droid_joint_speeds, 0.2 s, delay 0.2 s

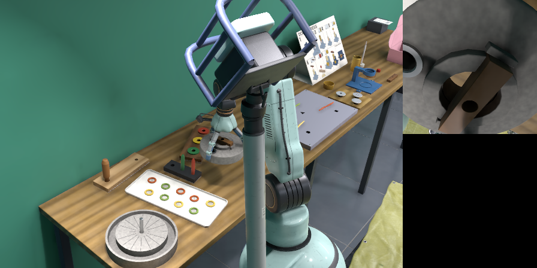R joints 24 5 120 4 47 57, 342 -155 152, 0 -2 -100, 12 -99 2, 142, tips 0 -90 141, 77 45 141, -76 44 142. Torso joints 261. Base. Camera -550 981 1140, 55 -63 -54, -73 -68 4

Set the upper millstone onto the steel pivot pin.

[-0.69, -0.18, 0.20, -0.15, -0.04, 0.78, 0.00, 0.000, 0.000, 0.000, 0.000, 0.000, 0.000, 0.000, 0.000, 0.000, 0.000, 0.000, 0.000, 0.00]
